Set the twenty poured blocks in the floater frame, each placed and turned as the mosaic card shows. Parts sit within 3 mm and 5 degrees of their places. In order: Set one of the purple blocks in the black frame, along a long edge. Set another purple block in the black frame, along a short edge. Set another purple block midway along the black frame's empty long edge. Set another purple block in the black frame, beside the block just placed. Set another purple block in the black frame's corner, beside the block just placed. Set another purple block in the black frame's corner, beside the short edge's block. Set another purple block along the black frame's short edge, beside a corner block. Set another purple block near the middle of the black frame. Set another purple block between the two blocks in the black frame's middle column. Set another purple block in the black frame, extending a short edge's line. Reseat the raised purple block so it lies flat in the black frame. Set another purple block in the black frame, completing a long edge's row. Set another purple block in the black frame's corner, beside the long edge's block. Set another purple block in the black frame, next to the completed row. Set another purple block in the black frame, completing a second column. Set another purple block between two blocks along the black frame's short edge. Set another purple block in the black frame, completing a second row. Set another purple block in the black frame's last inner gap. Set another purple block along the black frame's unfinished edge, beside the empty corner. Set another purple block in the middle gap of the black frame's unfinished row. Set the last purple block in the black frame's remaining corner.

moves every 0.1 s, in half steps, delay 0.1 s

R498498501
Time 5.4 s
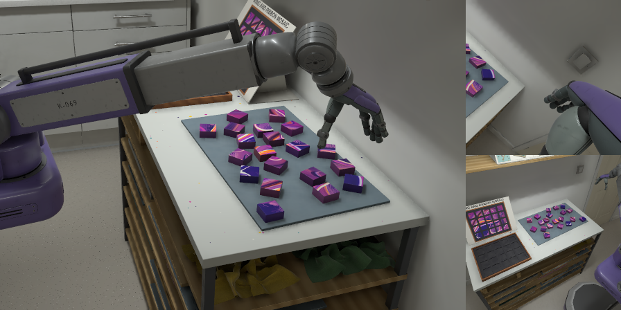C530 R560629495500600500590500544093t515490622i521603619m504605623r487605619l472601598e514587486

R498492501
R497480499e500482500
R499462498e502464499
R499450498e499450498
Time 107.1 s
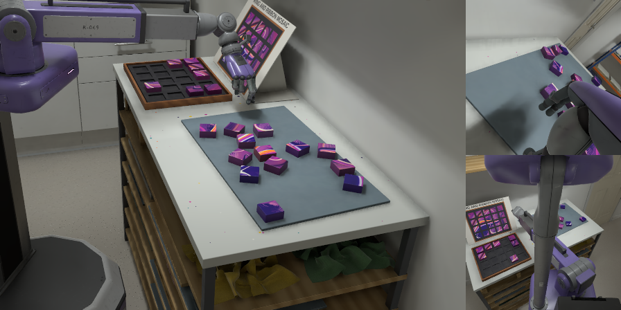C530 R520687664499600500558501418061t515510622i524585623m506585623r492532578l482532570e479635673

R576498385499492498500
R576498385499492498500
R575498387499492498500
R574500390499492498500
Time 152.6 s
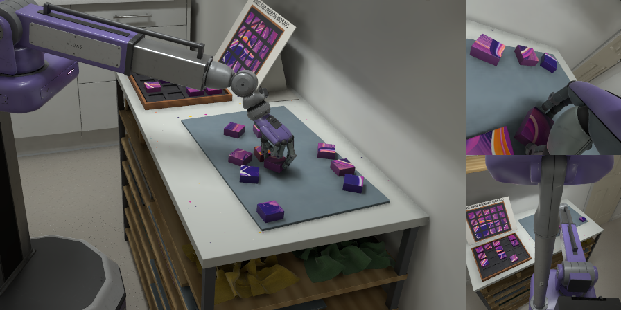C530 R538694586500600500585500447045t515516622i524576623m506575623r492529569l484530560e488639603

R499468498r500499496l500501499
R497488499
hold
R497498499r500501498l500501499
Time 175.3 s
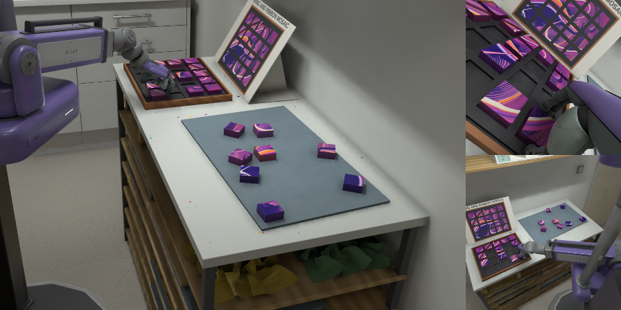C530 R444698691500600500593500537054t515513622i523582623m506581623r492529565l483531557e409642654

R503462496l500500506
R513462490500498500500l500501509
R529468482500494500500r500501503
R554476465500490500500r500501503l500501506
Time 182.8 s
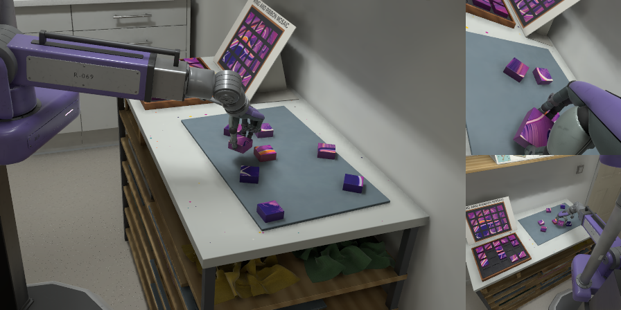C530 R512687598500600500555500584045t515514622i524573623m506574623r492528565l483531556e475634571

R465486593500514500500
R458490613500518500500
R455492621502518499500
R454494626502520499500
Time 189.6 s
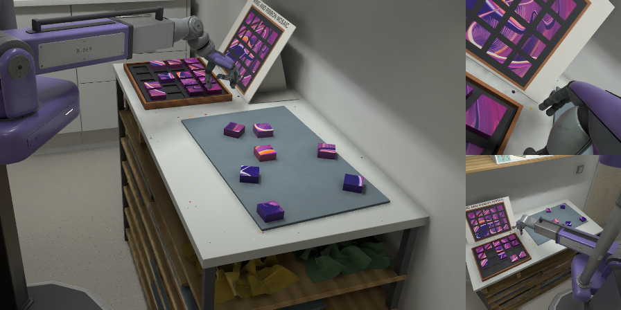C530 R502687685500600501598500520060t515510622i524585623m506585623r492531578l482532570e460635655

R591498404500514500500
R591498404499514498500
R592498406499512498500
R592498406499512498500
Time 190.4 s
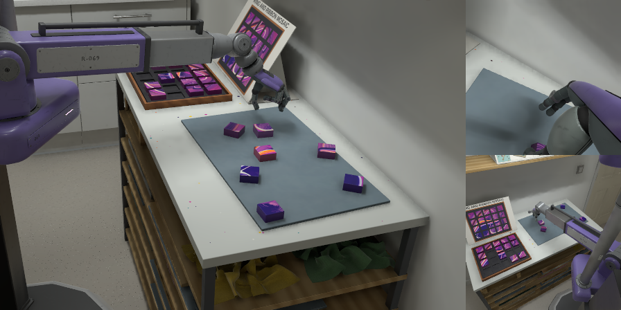C530 R540688647500600501600500503060t515510622i524585623m506585623r492531578l482532570e492635628

R591498404499512498500
R588498407500512500500
R586500408500512500500
R579504415499512498500
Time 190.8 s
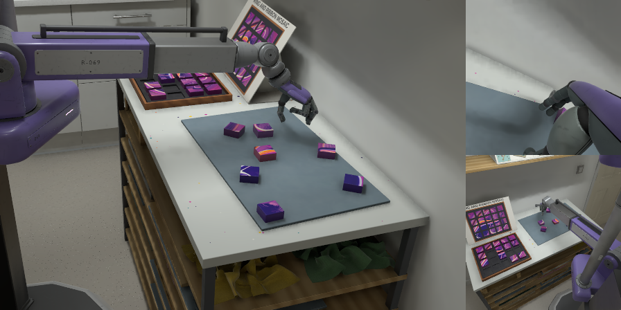C530 R559688628499600501600501495060t515510622i524585623m506585623r492531578l482532570e510635614

R572510423499510498500
R559514437499508498500
R545516450499506498500
R529516466499504498500
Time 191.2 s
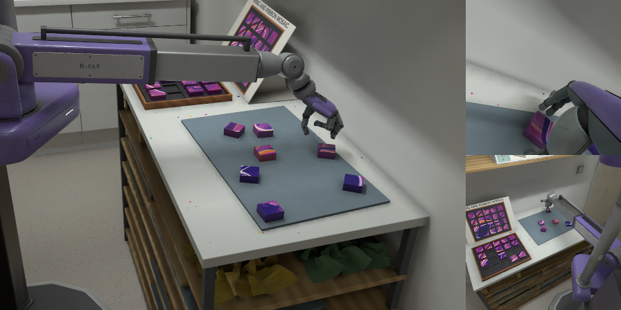C530 R573690613499600501599501488060t515510622i524585623m506585623r492531578l482532570e522638605

R516514480
R507510492499502498500
hold
hold
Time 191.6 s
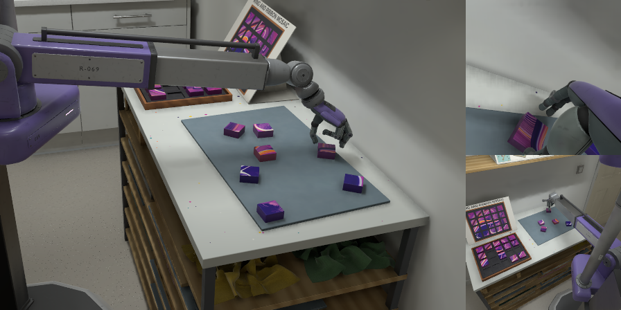C530 R577694609500600500599500486060t515510622i524585623m506585623r492531578l482532570e524640603

hold
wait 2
R496496500
hold
hold
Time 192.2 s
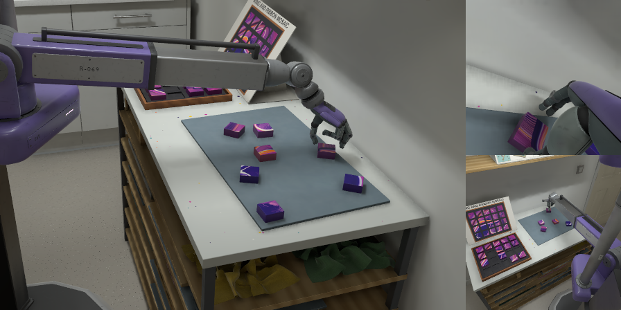C530 R577693610500600500599500486060t515510622i524585623m506585623r492531578l482532570e524640603

hold
R496520497t500502500i500495500m500497500
R496538497t500504500i500493500m500495500
R496532497
Rt500503500i500494500m500495500
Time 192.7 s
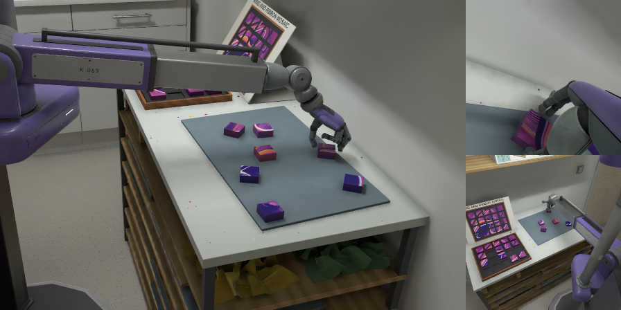C530 R576698610500600500599500486054t515512622i524580623m506582623r492531578l482532570e524645603

R497498499t500502500i500495500m500495500
Rt500502500i500495500
Rt500498500i500501500m500496500
Rm500496500
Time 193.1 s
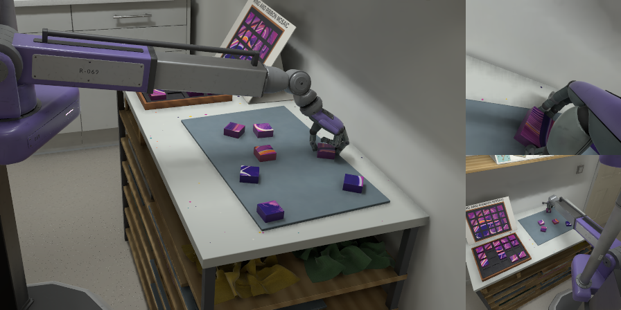C530 R576699610500600500599500486048t515514622i524576623m506577623r492531578l482532570e524645603

Rt500502500i500499500m500501500
Rt500512499i499494500m500498500r500500498l500500499
Rt501521496i499490499m500494498r500499496l501499496
Rt502524495i499488499m500488497
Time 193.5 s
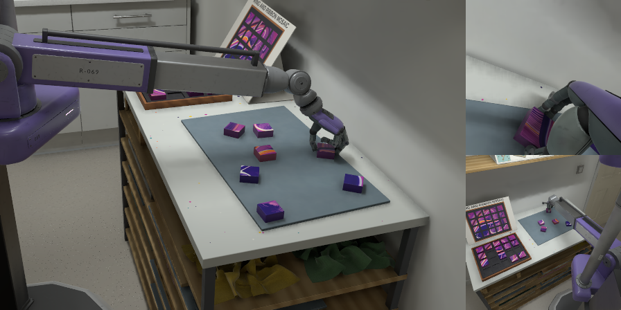C530 R576699610500600500599500486047t515515622i524576623m506577623r492531578l482532569e524645603

Ri499487498r500499496l502499496
R499492498t502523495i499486498m500487497r500499496l502500496
R499480498r500499496l501500496
R499460498r500499496l501499496
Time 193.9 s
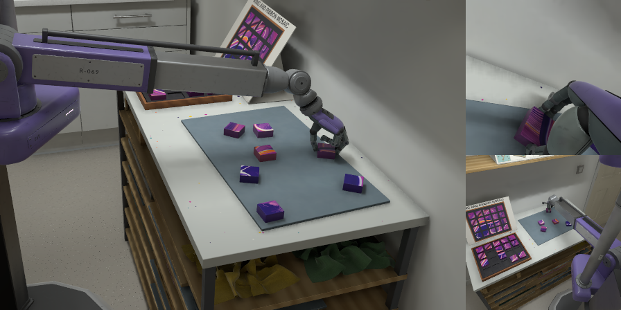C530 R576699610500600500599500486045t515515622i524575623m507575623r492530573l484531564e524644603

R497440499t502524494r500499496l500499496
R497444499r500499496l500499496
R497466499r500499496
Rr500499496l500501498
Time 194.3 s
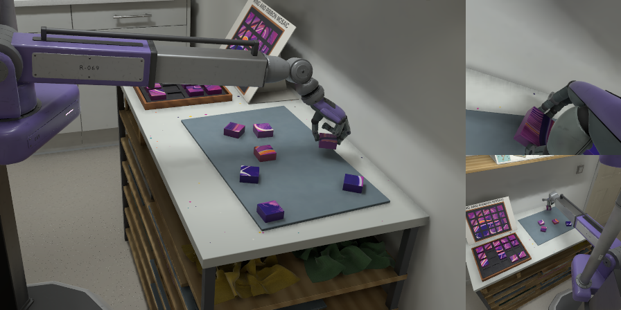C530 R576689610500600500599500486045t515516622i524575623m507575623r492529569l483530559e524636603

hold
Rt503524494r500500497
R496496500
R483490510500494500500
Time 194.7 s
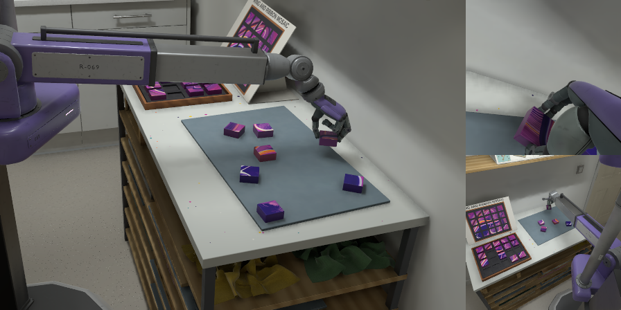C530 R576689610500600500599500486045t515516622i524575623m507575623r492528565l483531557e524636603

R466484526500484500500
R440482549500472500500i498487498r500501498
R416484567500462500500
R401488580500454500500
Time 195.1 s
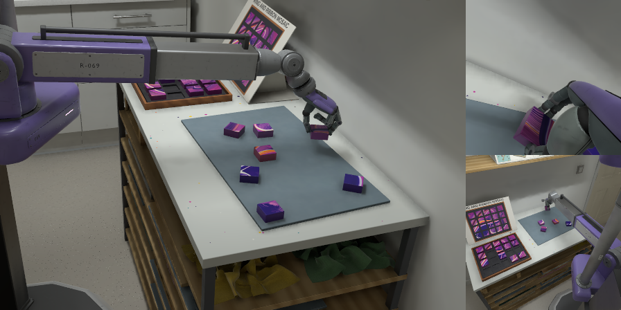C530 R566686619500600499600500504045t516516622i524575623m507575623r492529565l483531557e513634607

R395492586501450502500
R393496587501448502500
R393498587503448501500
R393498587503450501500
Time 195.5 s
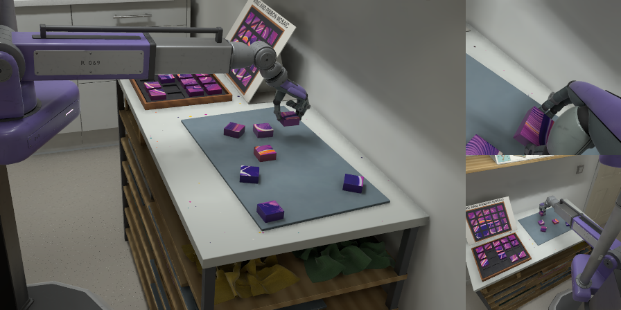C530 R544685636501600499592500538045t516516622i524575623m507575623r492529564l483531557e496633613

R391498588501448502500
R392498590501448502500
R392498590501448502500
R392498590501448502500
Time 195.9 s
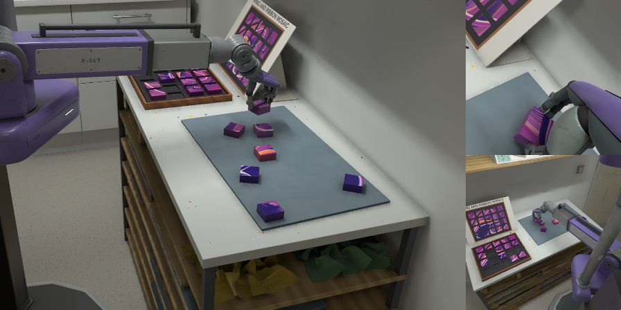C530 R523685655501600499573500568045t516516622i524575623m507575623r492529564l483531557e482633622

R393498587501448502500
R393498587502450503500
R393498587502450503500
R394498589501448502500
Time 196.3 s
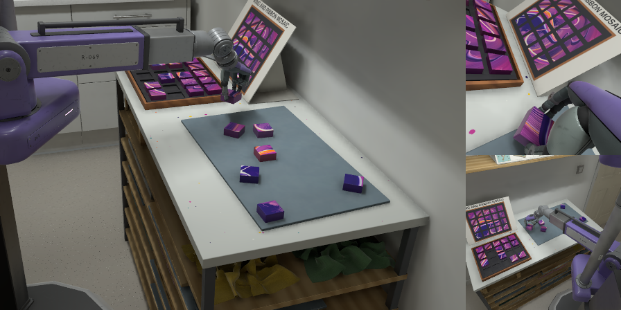C530 R501685672500600499545501589045t516516622i524575623m507575623r492529564l483531557e471633632

R392498590503448501500
R392498590501448502500
R396498588501448502500
R397500587501450502500
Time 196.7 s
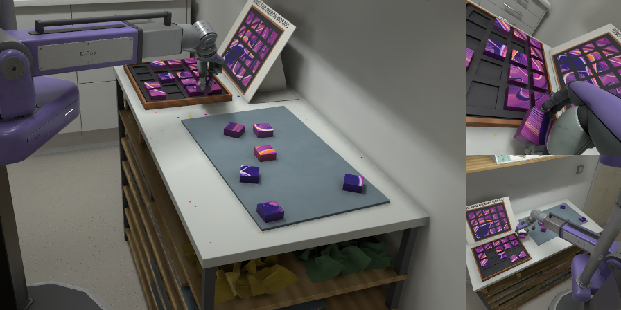C530 R479685690501600499510501599045t516516622i524575623m507575623r492529564l483531557e461633646

R398502584502452503500
R406508578502454503500
R421512567501460502500
R438514553501470502500
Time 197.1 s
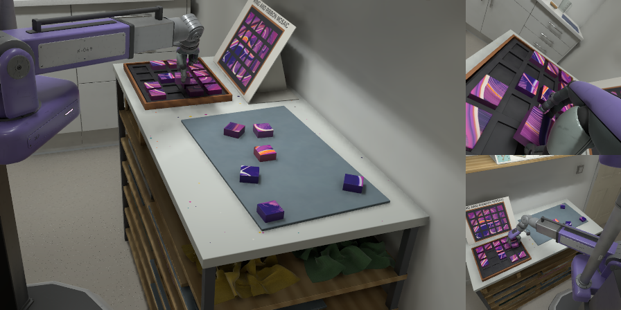C530 R461687706501600500479501598045t516516622i524575623m507575623r492529564l483531557e453634661

R452516541501476502500
R470516524501486502500
R483514511501492502500
hold
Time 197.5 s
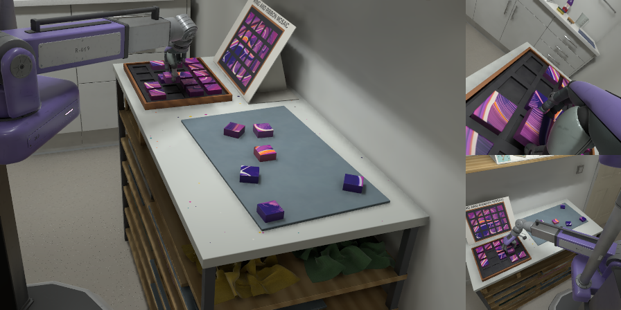C530 R453690712500600500467500595045t516516622i524575623m507575623r492529564l483531557e450637667

R497502499
hold
Rt501523494m499488496r500500498
hold
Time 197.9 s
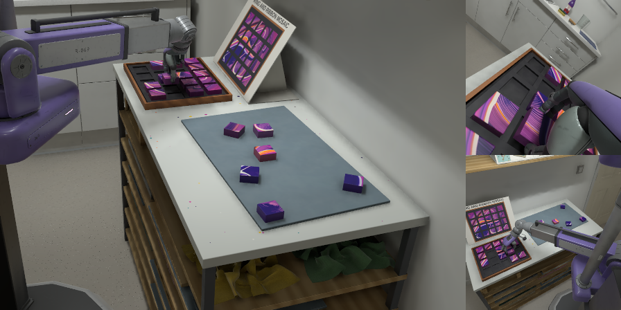C530 R453691712500600500467500594045t516516622i524575623m507575623r492529564l483531557e450638667

hold
hold
R503498498
hold
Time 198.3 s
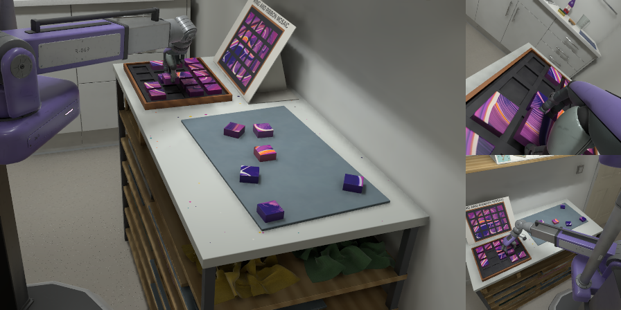C530 R453691712500600500467500594045t516515622i524575623m506575623r492529564l483531557e450638667

hold
hold
R499510498500498500500
R499520498500494500500
R499524498
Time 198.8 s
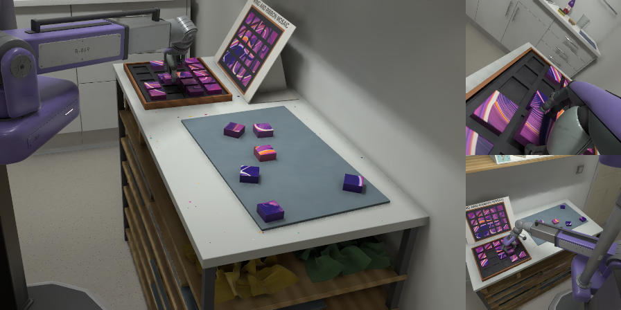C530 R453692712500600500466500594045t516515622i524575623m506575623r492529564l483531557e451640668

R499520498
R499516498
R499512498
hold
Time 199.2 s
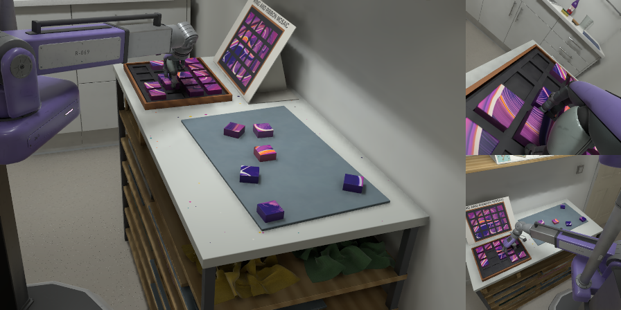C530 R453697712500600500464500593045t516515622i524575623m506575623r492529564l483531557e451643668

hold
hold
R499502498t500512498i500494499m500494499r500500499
R499506498t499500500i500499500m500499500r500500501
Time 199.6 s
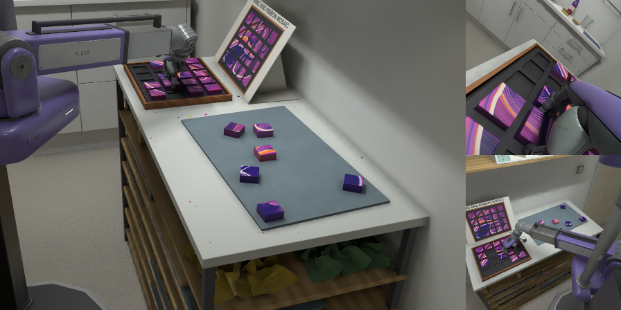C530 R453698712500600500465500593045t516515622i524575623m506575623r492529564l483531557e451643668

Rt500499500i500501500m500501500r499500500
Rr500500499
R501500497t500500499i500501500m500502500r500500499
Rt500499500i500501500
R501494497t500496500i500504500m500506500
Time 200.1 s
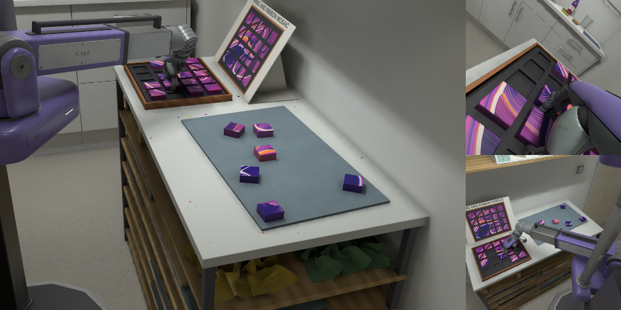C530 R453698712500600500465500593048t516513622i524577623m506576622r493529564l483531557e451644668

R499488498t500496500i500504500m500506500
R499476498t500498500i500503500m500506500
R499470498t500501500m500505500
R499476498m500502500
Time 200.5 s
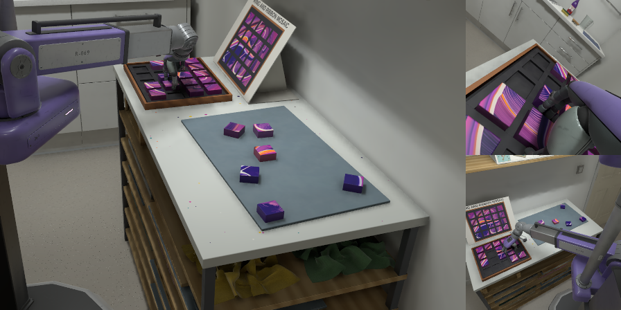C530 R453695712500600500465500594057t516510622i524581623m506581622r493529564l483531557e451641667

Rt500502500i500502500r500500504l500499505
Ri500501500r499502509l500499507
Rt500502500i500501500l500500506
Rr499501505l500501504
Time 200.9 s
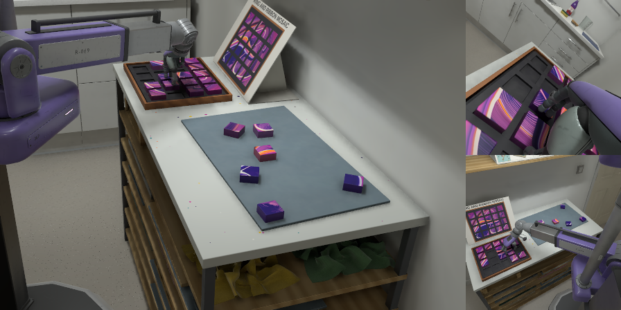C530 R453693712500600500464500593056t515512622i524582623m506583622r492529571l483530562e451640668

R506492490500498500500t500498500i500503500m500502501r500500504l499502505
R515480478500494500500r500501503l500501504
R530472456500488500500m500502500r500501504l500501506
R548474430500480500500
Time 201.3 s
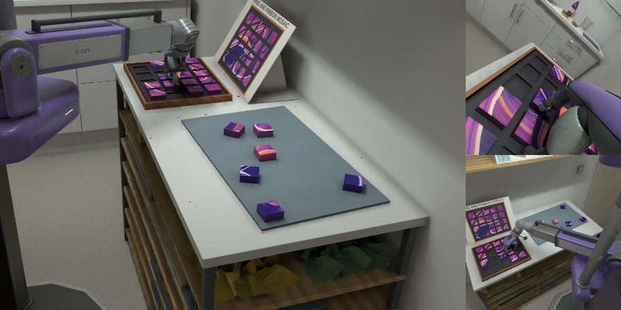C530 R455691709500600500462500592059t515511622i524584623m506584623r492531576l482532567e454637664

R562480410500474500500l500501502
R571486401500470500500l500500501
R573492397500470500500l500500501
R572496396498470501500
